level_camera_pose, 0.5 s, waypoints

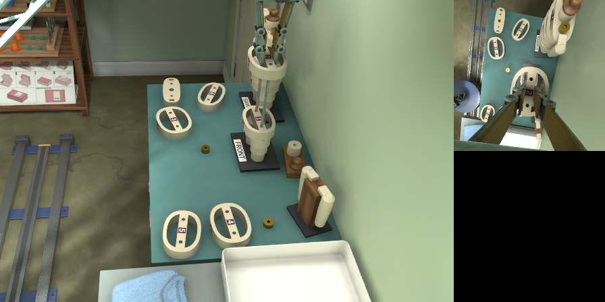R 150 666 1136, 0 100 -1, 99 0 17, 21. Base. Camera 1010, 4 66 75, 100 -7 0
R538666534500600499599500517021 B500500500

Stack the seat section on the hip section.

R538696534500600499599500517010
